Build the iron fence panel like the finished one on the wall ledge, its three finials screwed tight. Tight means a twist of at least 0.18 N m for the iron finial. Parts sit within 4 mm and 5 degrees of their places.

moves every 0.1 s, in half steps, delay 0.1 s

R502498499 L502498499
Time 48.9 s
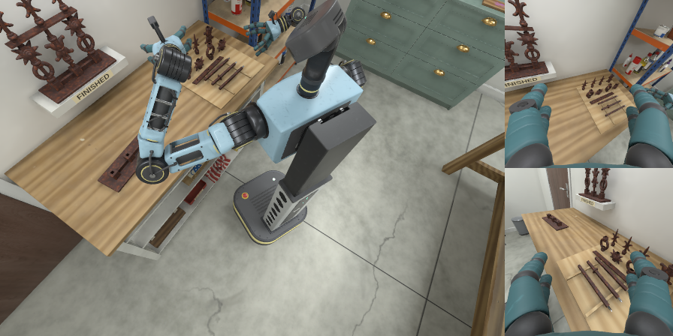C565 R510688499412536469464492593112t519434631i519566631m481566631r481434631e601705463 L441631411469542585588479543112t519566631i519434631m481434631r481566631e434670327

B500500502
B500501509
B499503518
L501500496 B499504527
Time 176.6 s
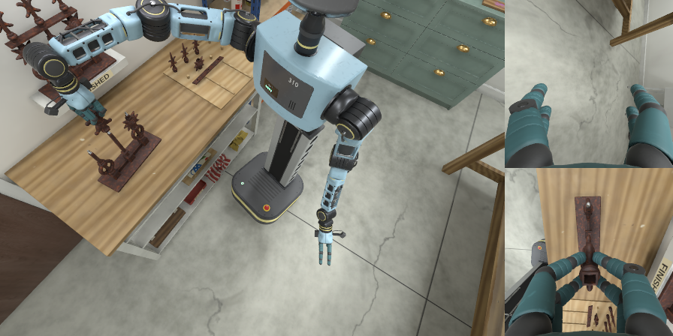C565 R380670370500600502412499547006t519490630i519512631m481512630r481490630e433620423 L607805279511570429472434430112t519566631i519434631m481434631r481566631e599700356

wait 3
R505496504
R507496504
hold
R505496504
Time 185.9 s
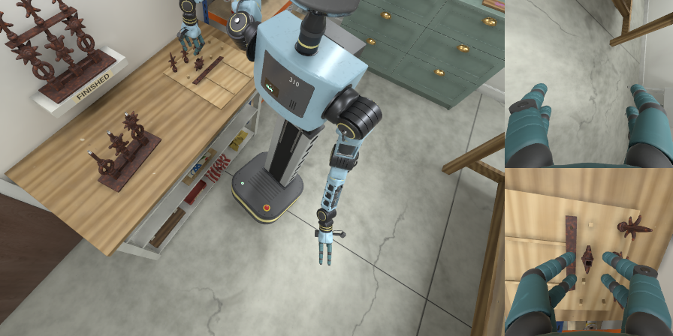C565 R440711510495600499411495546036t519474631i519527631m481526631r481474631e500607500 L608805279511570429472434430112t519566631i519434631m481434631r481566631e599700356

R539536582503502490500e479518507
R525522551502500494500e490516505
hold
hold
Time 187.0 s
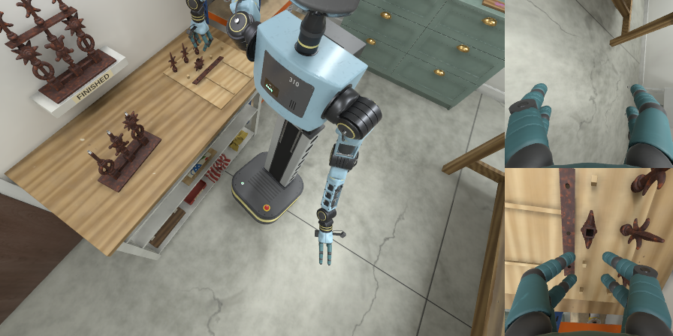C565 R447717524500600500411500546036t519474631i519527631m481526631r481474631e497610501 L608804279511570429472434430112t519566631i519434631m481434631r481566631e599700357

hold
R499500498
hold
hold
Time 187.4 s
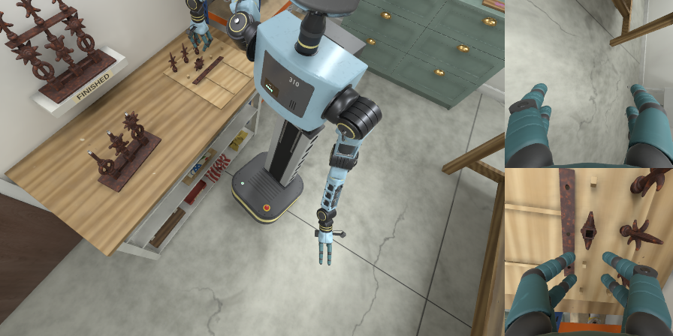C565 R446717523500600500411500546036t519474631i519527631m481526631r481474631e497610501 L608805279511570429472434430112t519566631i519434631m481434631r481566631e599700357

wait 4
B504501497
B515505490
B530511480
B543515472
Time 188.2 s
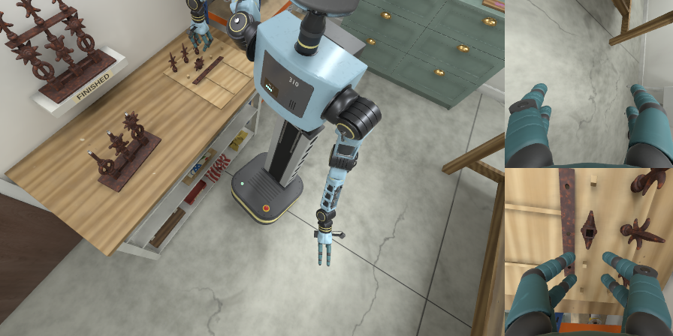C565 R447718523500600499412500548036t519474631i519527631m481526631r481474631e497610496 L604804275510569429470434431112t519566631i519434631m481434631r481566631e595700349

B550516469
B549516469
B541513474
B527509482
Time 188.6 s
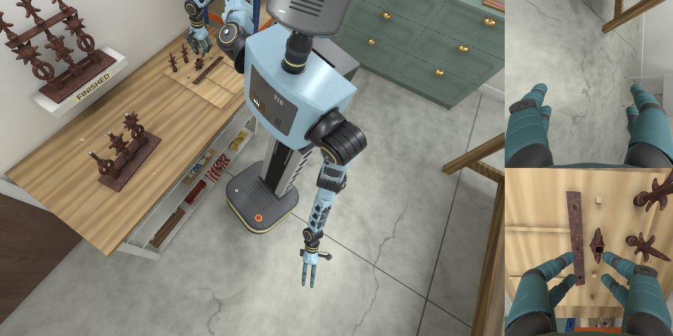C565 R446717510500600500417500556036t519474631i519527631m481526631r481474631e495610482 L580805250504570429464435434112t519566631i519434631m481434631r481566631e579700327

B511504492
hold
hold
hold
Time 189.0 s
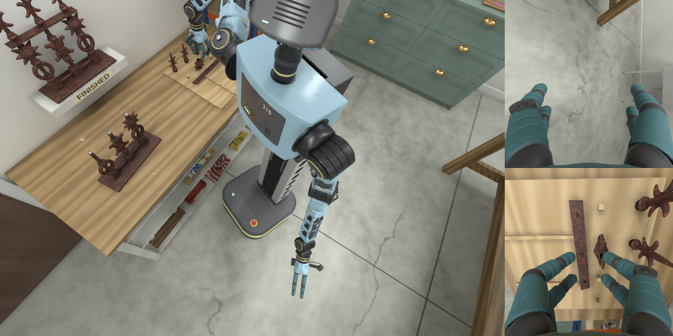C565 R447717510500600500418500558036t519474631i519527631m481526631r481474631e495610481 L575804247502570428463434435112t519566631i519434631m481434631r481566631e577700324

hold
hold
hold
hold
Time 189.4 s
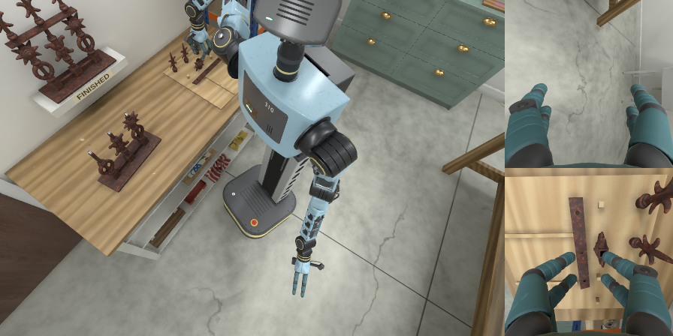C565 R447717510500600500418500558036t519474631i519527631m481526631r481474631e495610481 L575805246502570428463434435112t519566631i519434631m481434631r481566631e577700324

hold
hold
hold
hold
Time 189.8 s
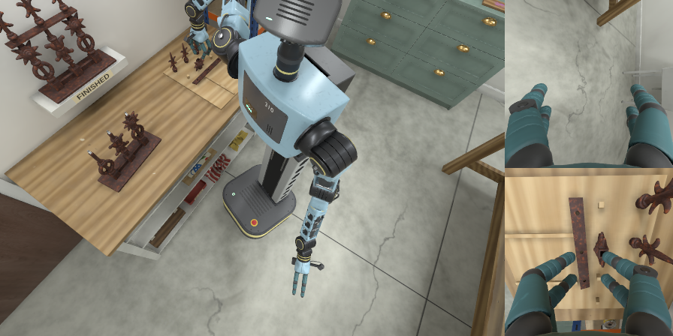C565 R447717510500600500418500558036t519474631i519527631m481526631r481474631e495610481 L575804247502570428463434435112t519566631i519434631m481434631r481566631e577700324

R493510502
R485522508499500498500
R473540515
R467550520
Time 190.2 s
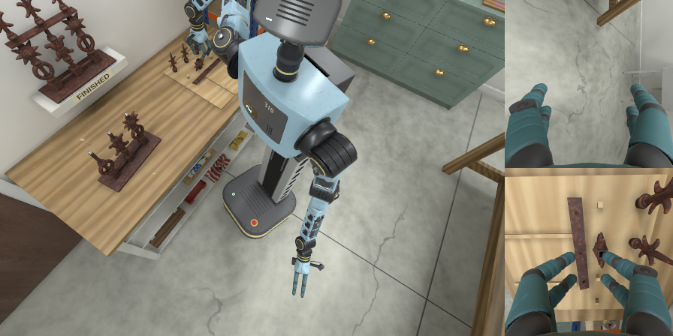C565 R446719511500600499418501558036t519474631i519527631m481526631r481474631e492613482 L575805246502570428463434435112t519566631i519434631m481434631r481566631e577700324

R470546518
R480538513504500501500
R490536507
R496542501
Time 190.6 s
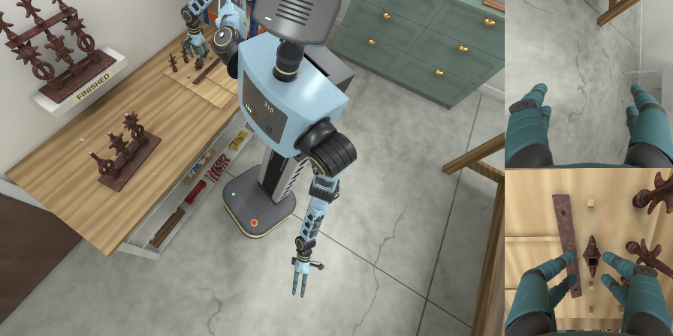C565 R442727514501600499418501558036t519474631i519527631m481526631r481474631e487619484 L575804247502570428463434435112t519566631i519434631m481434631r481566631e577700324

R498550499
R499554498
R498554499
R501548498
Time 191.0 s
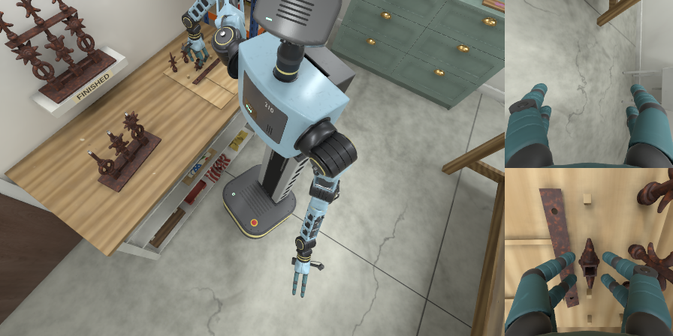C565 R441735514500600500418500558036t519474631i519527631m481526631r481474631e484624484 L575805246502570428463434435112t519566631i519434631m481434631r481566631e577700324

R501534498
R501518498
hold
Rt500504500i500495500m500496500r500505500
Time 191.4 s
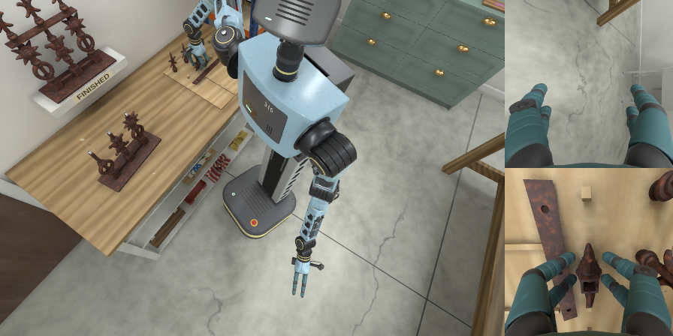C565 R441740514500600500418500558036t519474631i519527631m481526631r481474631e482627485 L575804247502570428463434435112t519566631i519434631m481434631r481566631e577700324

hold
Rt500504500i500495500m500496500
Rt500504500i500495500m500496500r500504500
Rt500504500i500495500m500496500r500504500
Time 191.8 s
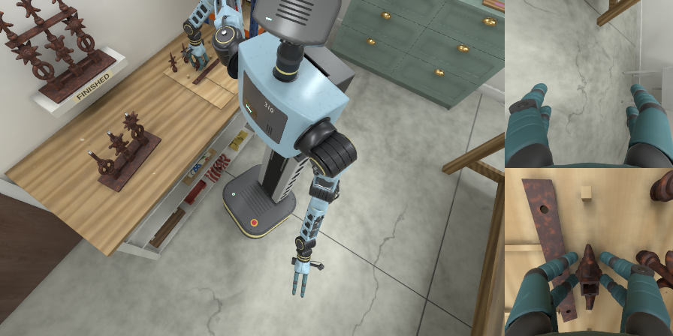C565 R441740514500600500418500558027t519478631i519522631m481522631r481478631e482628485 L575804247502570428463434435112t519566631i519434631m481434631r481566631e577700324

Rt500504500i500495500m500496500r500504500
Rt500504500i500495500m500496500r500504500
Rt500504500i500495500m500496500r500504500
Rt500502500i500495500r500502500
